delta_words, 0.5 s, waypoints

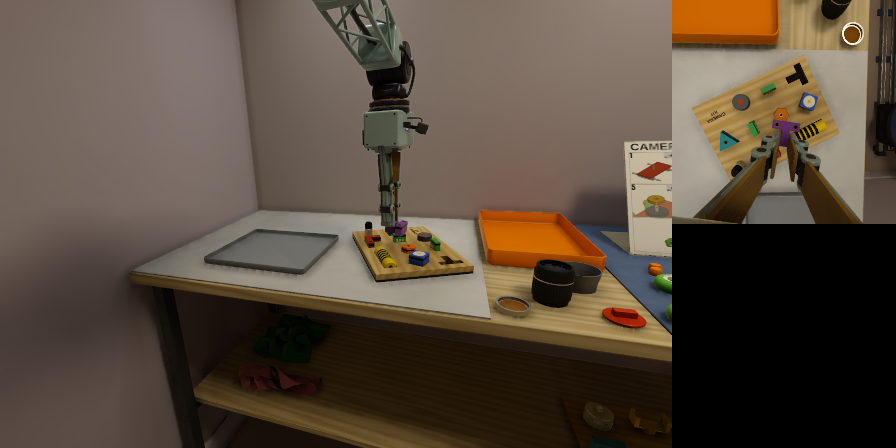R 121 220 787, 0 100 -4, -45 -3 -89, 14. Base. Camera 327, -1 29 96, 100 4 0

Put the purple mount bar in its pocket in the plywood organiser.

R right 79 down 6 near 38 tipnear 2 cw 34 tipright 3 close 5 B500500500
